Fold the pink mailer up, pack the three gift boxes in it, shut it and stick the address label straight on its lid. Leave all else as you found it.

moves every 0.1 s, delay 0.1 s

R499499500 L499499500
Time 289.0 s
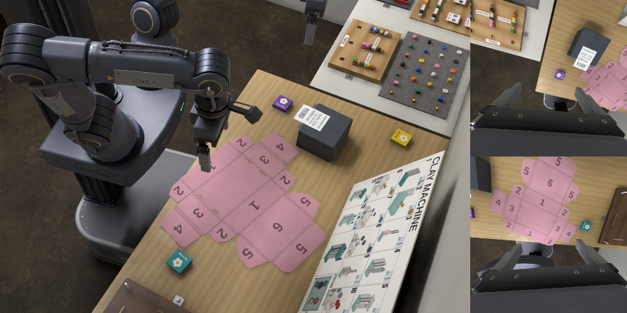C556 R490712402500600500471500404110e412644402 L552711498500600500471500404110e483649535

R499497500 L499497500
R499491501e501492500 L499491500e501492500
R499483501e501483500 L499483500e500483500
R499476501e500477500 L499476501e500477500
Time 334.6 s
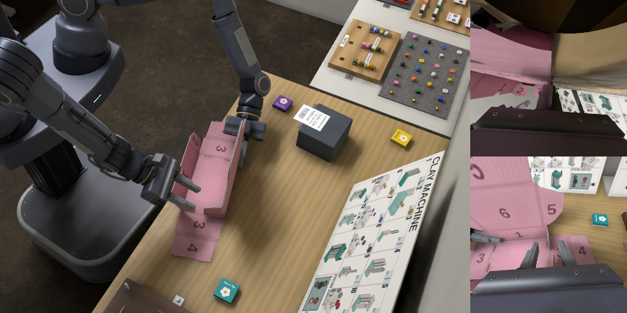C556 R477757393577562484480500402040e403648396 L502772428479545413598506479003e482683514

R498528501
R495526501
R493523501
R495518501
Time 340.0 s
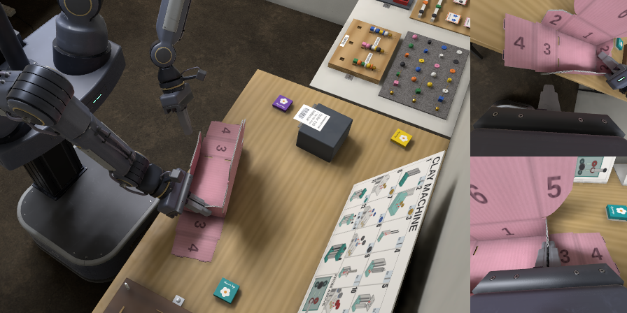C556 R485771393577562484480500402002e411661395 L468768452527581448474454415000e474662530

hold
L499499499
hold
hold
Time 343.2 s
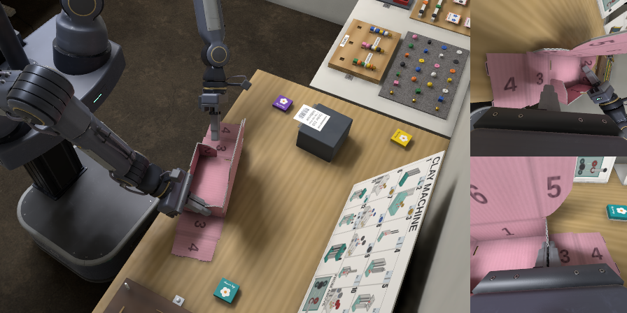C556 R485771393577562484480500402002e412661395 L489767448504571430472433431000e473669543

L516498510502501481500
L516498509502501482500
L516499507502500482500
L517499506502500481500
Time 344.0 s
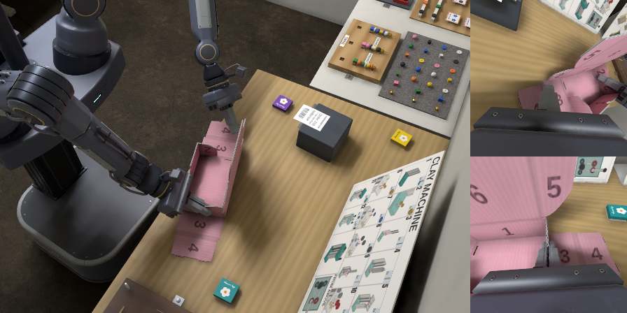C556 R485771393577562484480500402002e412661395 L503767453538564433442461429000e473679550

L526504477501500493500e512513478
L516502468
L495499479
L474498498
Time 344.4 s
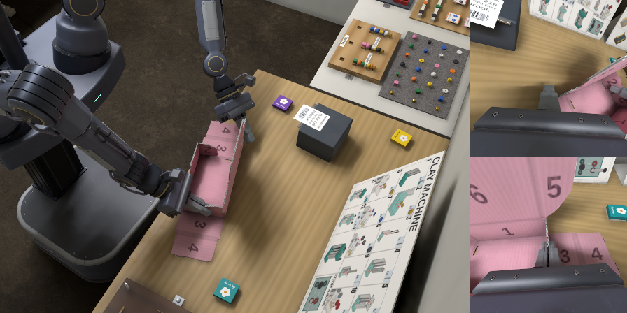C556 R485771392577562484479500402002e412661395 L513769444543561434438467429000e478682541

L462497502
L462498495
L471498487
L480499484
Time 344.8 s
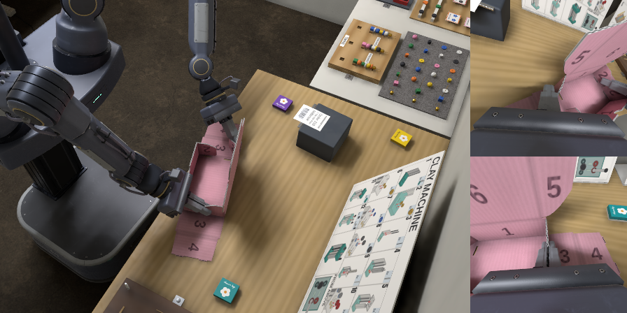C556 R485771393577562485481500402002e411661394 L501768443544561434439467428000e477682542

L487499481e505506481
L492500479
L499499478
L505498479
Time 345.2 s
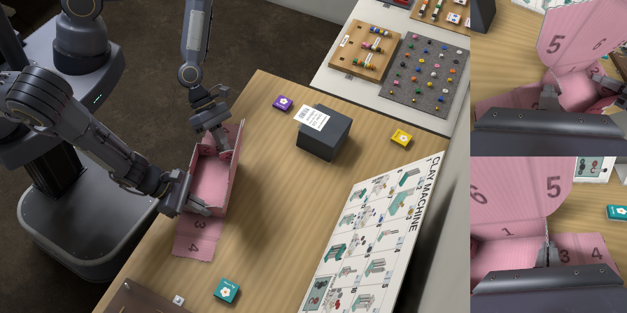C556 R485771393577562485480500402002e411661394 L495769436544562434439467428000e480683535

L508497482
L509497486
L506498492
L502499498
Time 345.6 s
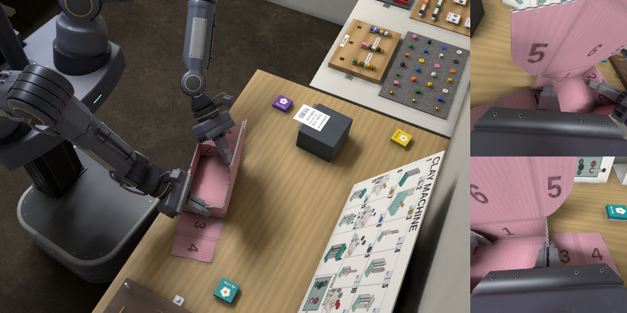C556 R485771392577562483479500402002e412661395 L499768428543562434439467428000e481682527

L494500511
L487499525
L484497540
L484494546
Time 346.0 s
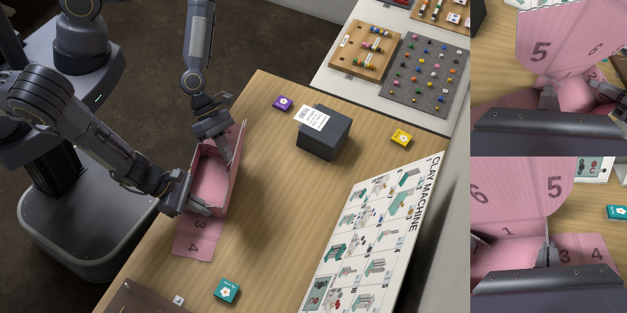C556 R485771393577562484479500402002e412661395 L497768432543562434439467428000e480682531

L487494542500500503500e486491541
L490495535501500506500e486486532
L492496535501499509500e484481528
L493497539502499510500e480478529
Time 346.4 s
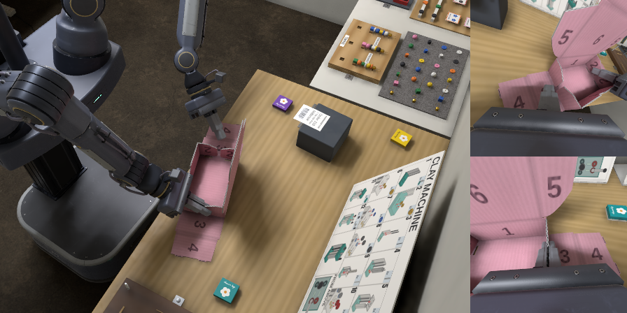C556 R485771393577562484480500402002e412661395 L491766451540564435441464428000e473676550

L496500543502499511500
L499502542502499511500
L502502539501499510500
L502503533501499508500
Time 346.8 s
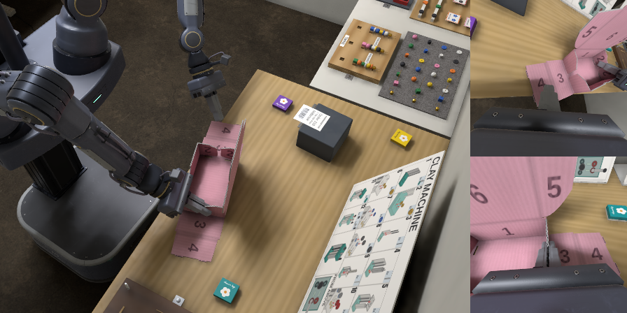C556 R485771393577562484480500402002e411661395 L490766466532570437447458426000e465669559

L501502522501499506500
L500501510
hold
hold
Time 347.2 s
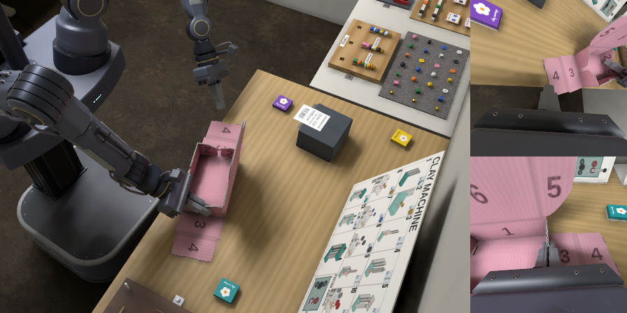C556 R485771393577562484480500402002e411661395 L491767476526574438452454425000e460666564

L499499500
hold
R499497500
R499483500 L501500498
R499467500 L503502496
R499457500 L504503495
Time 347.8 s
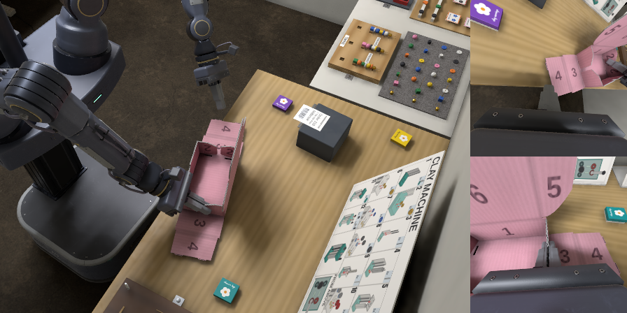C556 R485767393577562484480500402002e411660395 L491767476526574438452454425000e461666563

R499460500 L503503493
R499474500 L503502479
R499492499 L501500466
R499511499 L500498472
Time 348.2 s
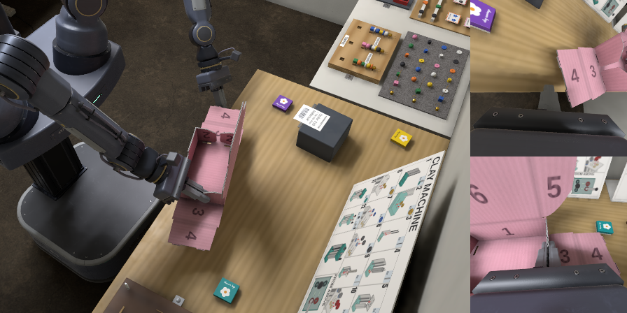C556 R485754393577562484479500402002e404648398 L493769468526574438452454425000e466668556

R499522500 L499497487
R499529503 L498495496500500501500
R499529501 L499493497501500503500
R499527499 L499491495501500505500
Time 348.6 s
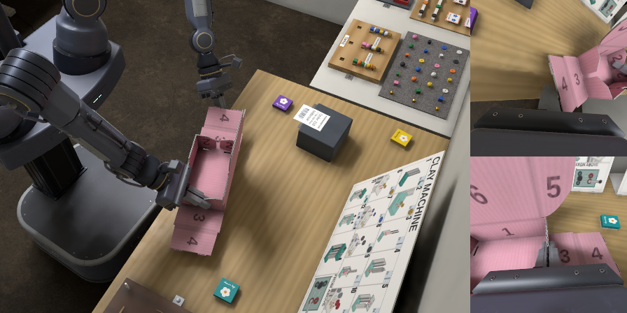C556 R485763393577562484480500402002e407653396 L493768464526574438453453425000e468667553

R499521499 L499488493501500507520
R499513500 L499485492502499511500
R499505500 L500482491502498514540
R498502500 L500484490502498514540
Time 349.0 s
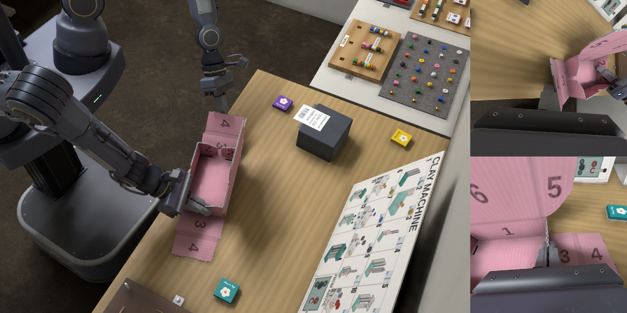C556 R485771393577562484479501402002e411661395 L493763461517578440459450424003e467658545

L499489490502499513535
L498493491502499511500
L498493489502499511514
L496493483502498513500
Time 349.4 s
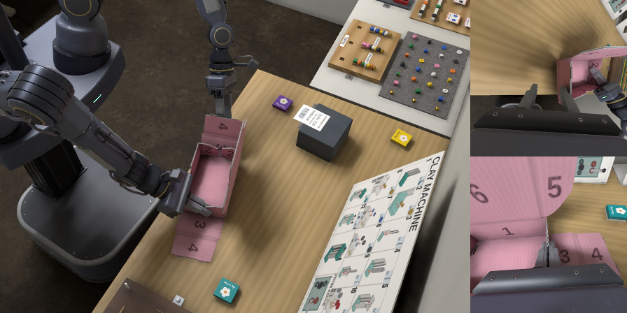C556 R485771393577562484479500402002e412661395 L493759457503581442471445422052e466649533

L493494476503498514500
L491497469502499512500
L491501466501500508500
L492505468
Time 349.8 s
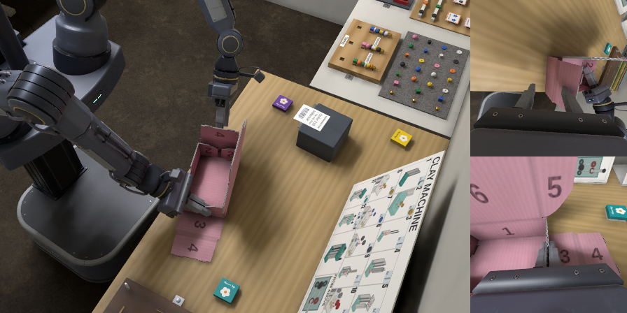C556 R485771393577562483479500402002e412661395 L491757445489582444482442420053e467649518

L494507472
L496509475
L497509478501499498500
L500507485503497493500
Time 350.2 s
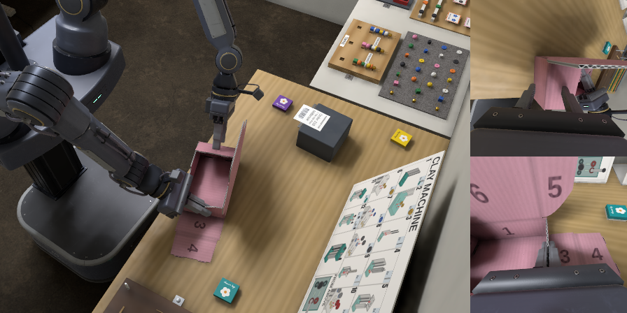C556 R485771392577561484479500402002e411661395 L489760436488582444483443420053e469651512

L503504493506496487497
L505504498508495483500
L505505499508495482493
L505505500508495482500
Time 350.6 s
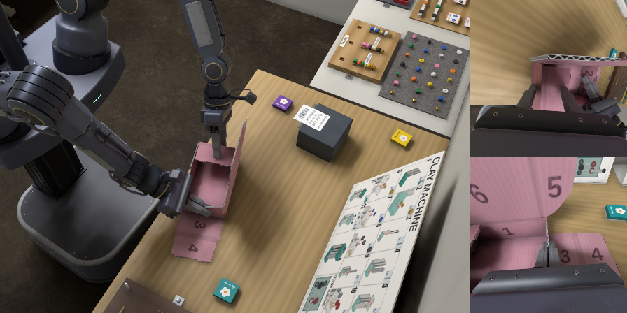C556 R485771392577561484479500402002e412661395 L491763433509587452478455413046e464647500

L506505501508495482495
L506505501508495482500
L505504501509495482497
L504504501509495482500
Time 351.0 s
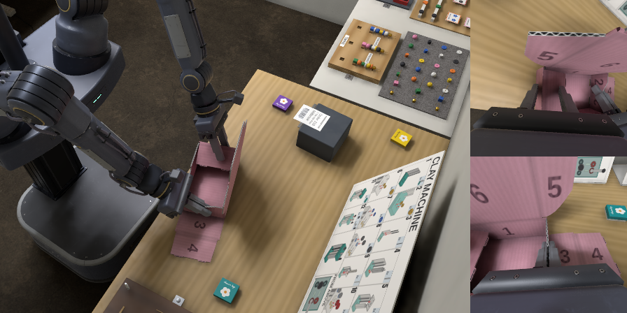C556 R485771392577561483479500402002e412661395 L493765433534587464474472408039e453643481

L503505501509495483497
L503506502508495483500e461514446
L503507501508495482497e458521447
L503511501509495482500
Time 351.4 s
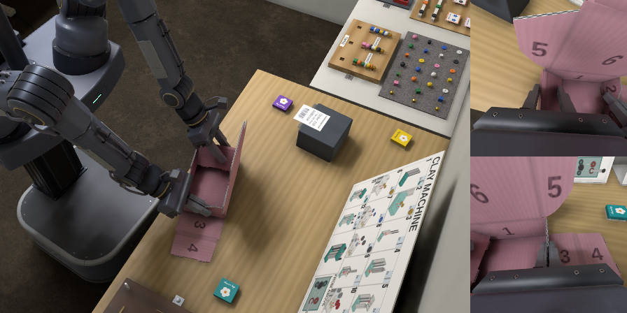C556 R485771392577561483479500402002e412661395 L495766433554580475476486404033e441645465

L502513502508495484467
L501510505505497490500
L500506505502499496500
L501506506
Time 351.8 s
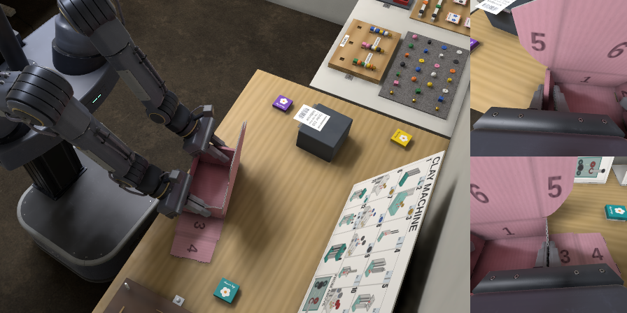C556 R484771392577561483479500402002e412662395 L496768434569570484479498402018e426654448

L501506507
hold
hold
hold
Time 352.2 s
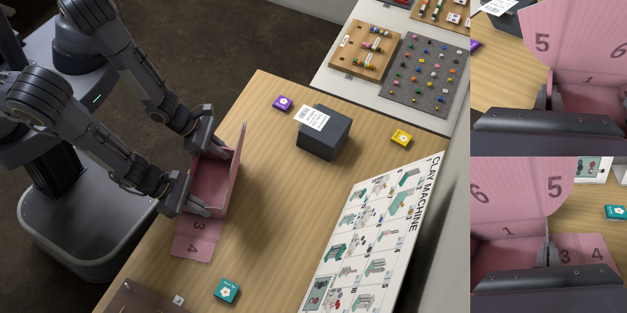C556 R484771392577561483479500402002e412662395 L496768435570570484479500402009e426654448

L499510503
L499513503
L499516503
L499519503
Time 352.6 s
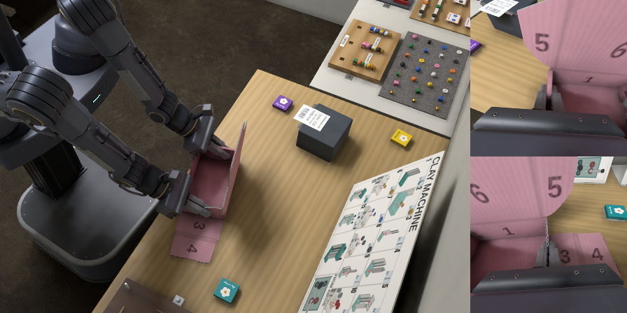C556 R484771392577561483479500402002e412662395 L496768435570569484479500402009e426655448

hold
hold
L499520503
L499521503501499502510
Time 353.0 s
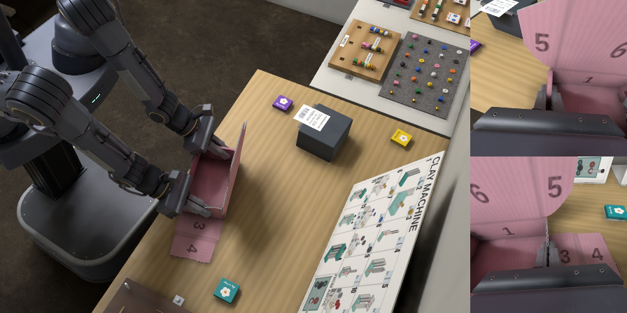C556 R484771392577561483479500402002e412662395 L496768435571569484479500402009e426655448

L499521503501499502504
hold
L499522503
L503518503
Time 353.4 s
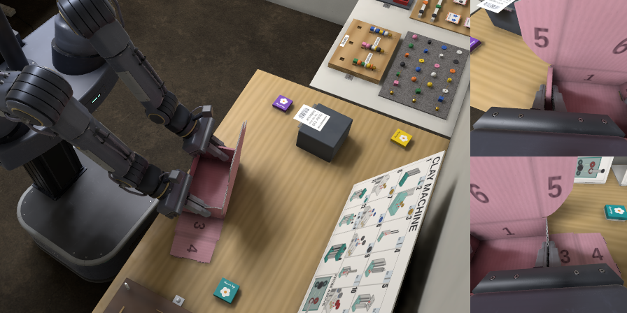C556 R484771392577561483479500402002e412662395 L495771436569571486479501402013e426656447

hold
L502508502
hold
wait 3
L502498502
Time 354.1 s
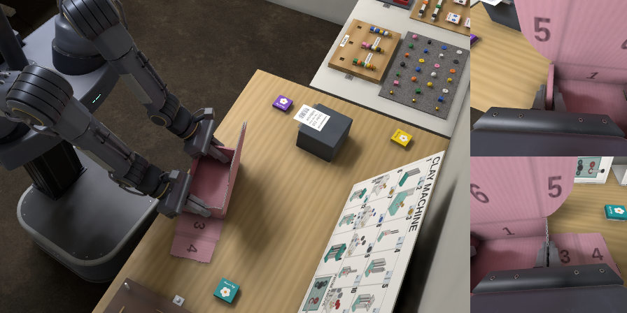C556 R484771392577561483479500402002e412662395 L495772436568572485479500402013e427657447

L502490502500499498487
L502487501
L500491501499500499500
hold
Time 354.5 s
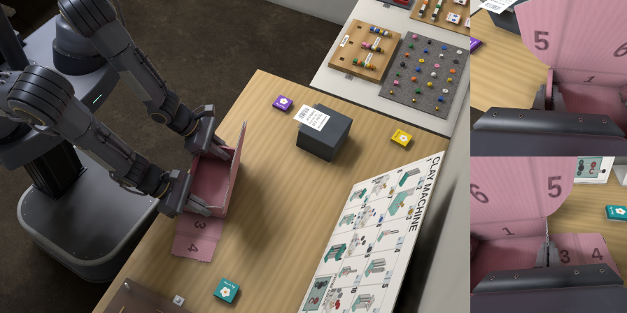C556 R485771392577561484479500402002e412662395 L496768436569571486480500402012e425655448

L499500501
L499505501
L499511500
L499515500
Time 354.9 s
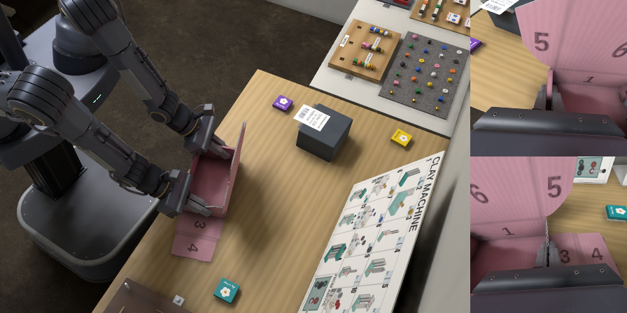C556 R485771393577561484479500402002e412662395 L496769436569570485479500402009e426654448

L499520501500499500510
L499521501500499501503
hold
hold
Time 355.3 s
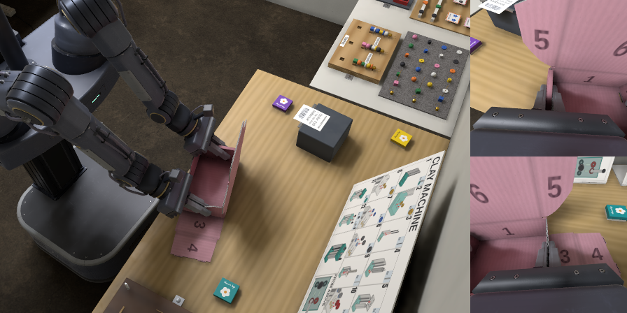C556 R485771393577561483479500402002e412662395 L496769436570570485479500402009e427656448

hold
hold
hold
hold
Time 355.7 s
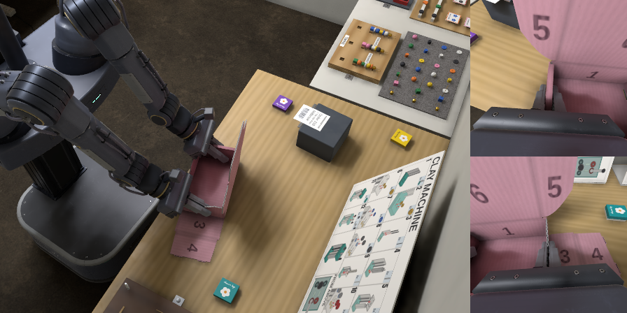C556 R485771392577561483479500402002e412662395 L495772436567573486479500402012e428657447

L503502500
R500500501500499500528 L503499500500500497488
hold
R499500501
hold
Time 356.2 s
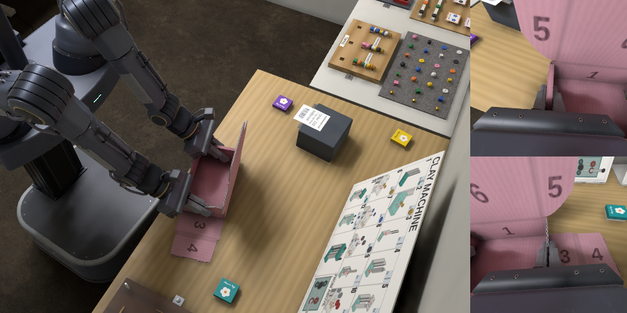C556 R485771392577562483479500402002e412661396 L496772436568572486479500402010e427657447

hold
hold
R499496501
R493484502
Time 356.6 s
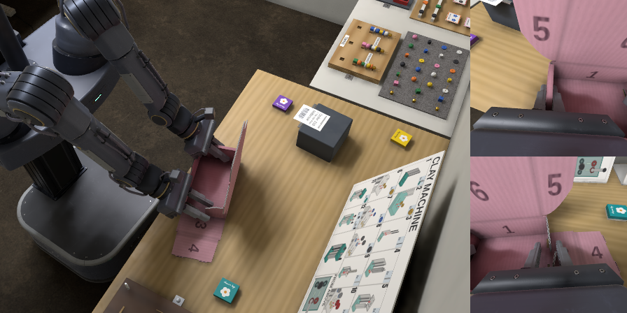C556 R484771392577562484480500402030e411661395 L496772436568572486479500402009e427657447

R486470503501499500500
R481462501505496503500
R480466498511491506470
R478476488513488508500
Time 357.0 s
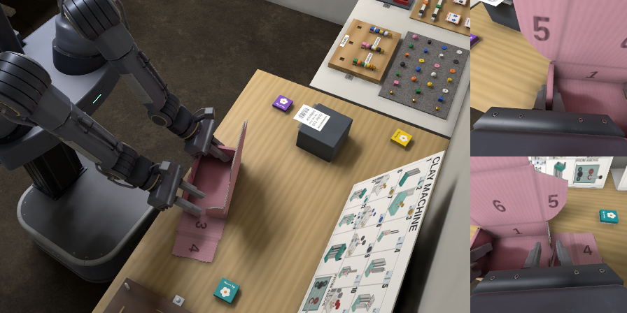C556 R479759393576564490483504402030e405652393 L496772436568571486479500402009e427657447

R476486477513488508500
R478494472512489508500
R481497470511489507500
R483501469511489507500
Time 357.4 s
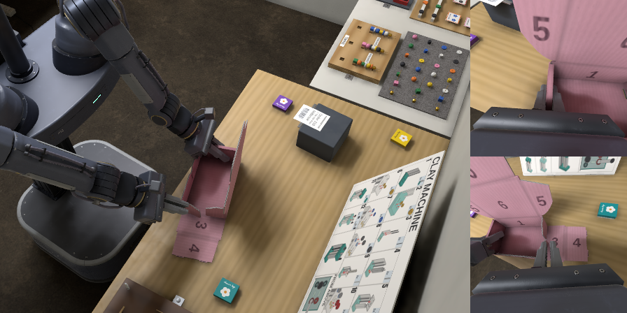C556 R470754384568572514498521402000e381653369 L496772436568572486479500402009e428657447

R485506466512489507500
R489511466514488508500
R495518467514488508500
R499523469512490507500
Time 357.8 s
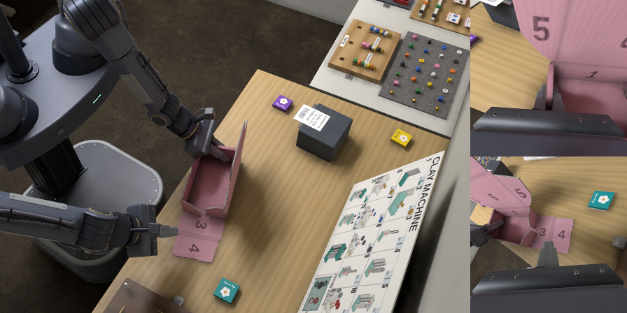C556 R465757370555575537510538408000e363675351 L496772436568572486479500402009e428657447

R501525471507494504500
R501520476
R501512486
R501505495
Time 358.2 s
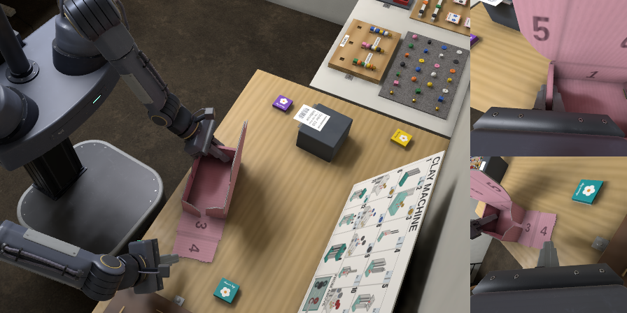C556 R465767358549573547515546413000e367693349 L496772436568572486479500402009e427657447

hold
hold
hold
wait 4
R504500502 L500484501
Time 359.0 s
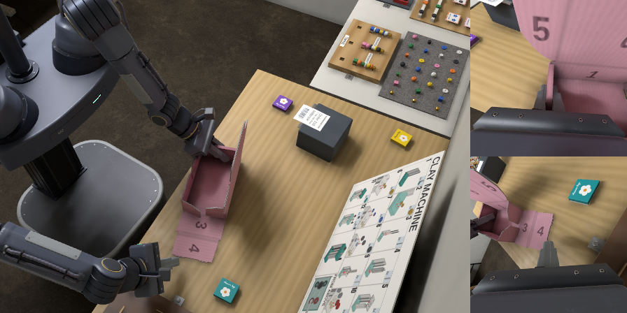C556 R466767358549574547514546412000e367694350 L496772436568572486479500402009e427657447

R507501502 L500468501
R508502503 L500457501
R508503505500501500500 L499460501
R513502518 L500473501
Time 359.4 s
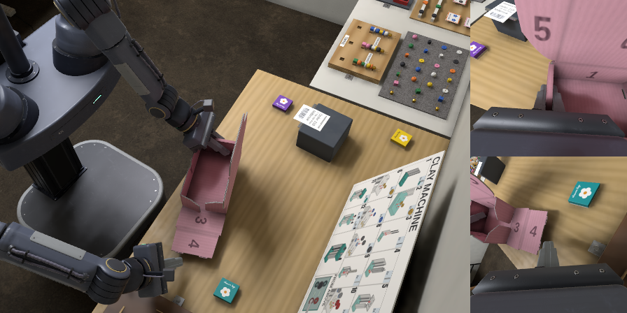C556 R468768358549574547514546412000e370695350 L496760436569571486479500402009e419647451

R517501529 L500492501
R513499525 L500511502
R505497512 L500523501
R501494507500500501500 L499528498
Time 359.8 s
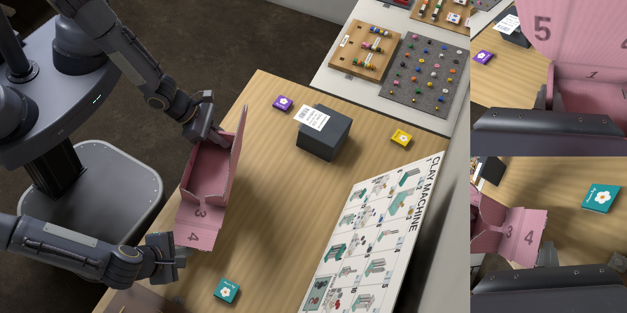C556 R473769366549574546513546412000e374694352 L496757436569571486479502402009e419646451

R501493505501500502500 L500530500
R502490506501500504500 L500526501
R502488506502501507520 L499522502
R504484508503501511500 L499513502
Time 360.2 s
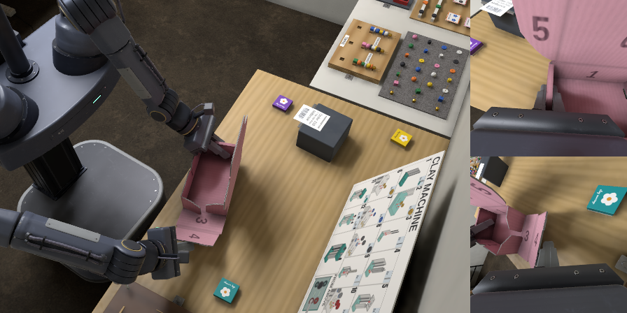C556 R474767368547575547512547413000e375692352 L496768436569571485480500402009e426654448

R505483509504501514540 L499507502
R505484510504501514540
R504490511504502513532
R503493511503502511500
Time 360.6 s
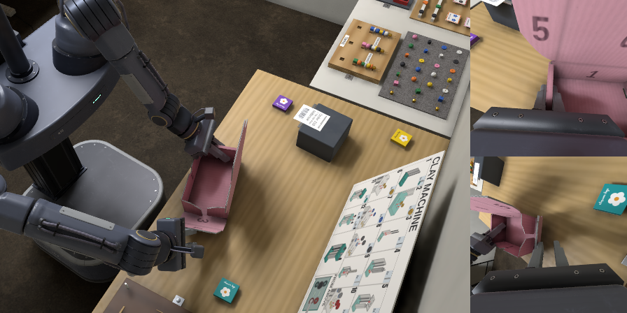C556 R476760371532580550500553415035e386686358 L496772436569571486480500402009e427657447

R503494512503501511511
R504493517504501512500
R505494525504501514500
R507497533503501512500
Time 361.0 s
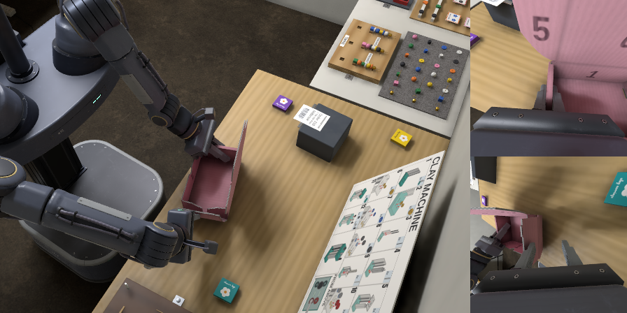C556 R477758375522582553491556418053e392686362 L496772436569572486480500402009e427657447

R507501535502501508500
R507505533
R507507529
R507509526
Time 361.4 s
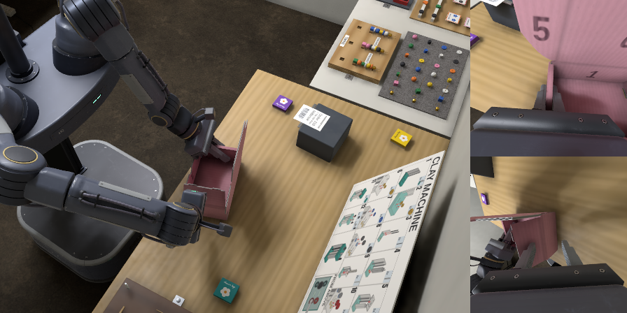C556 R480758389512582556483557420053e400685368 L496772436569572486480500402009e427657447

R507509522499501499500
R507507514494502495500e498497499
R506505505489504490497e491485495
R506503499486504488500e488478496
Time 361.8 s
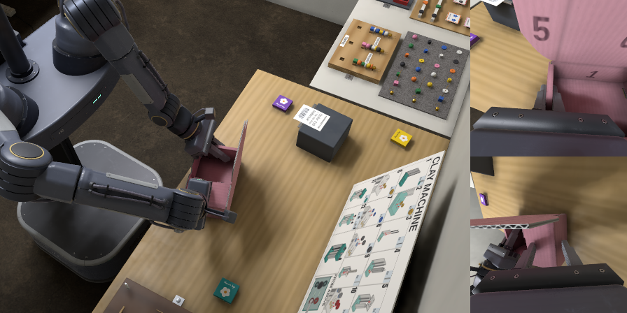C556 R483762397515583553483555418053e401685369 L496772436568572486480500402009e427657447

R505504498485505488493
R506505498485505488500
R505505498484505487495
R505505498484505487500
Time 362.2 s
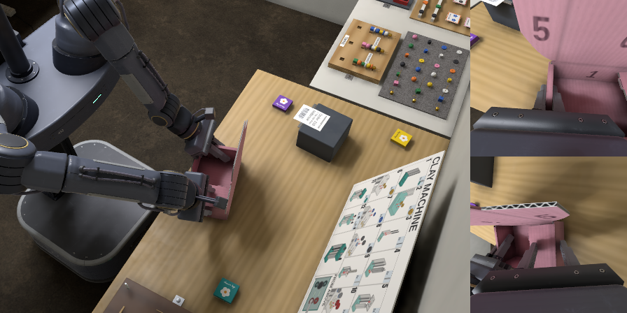C556 R485764396535588532486539409042e397673369 L496772436568572486480500402009e427657447

R505504498485505488497
R504504498485505488500
R504505499485505488500
R503506500486505488500
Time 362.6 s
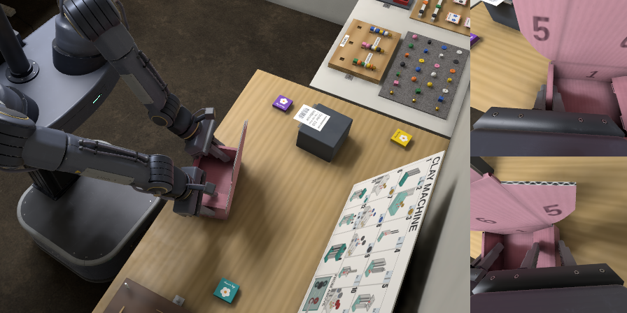C556 R487765395550586514485524404039e399664377 L496772436568572486480500402009e427657447

R503505499487504489500
R502502498490503492500e527490560
R501499497494502496497
R500500497e502501502
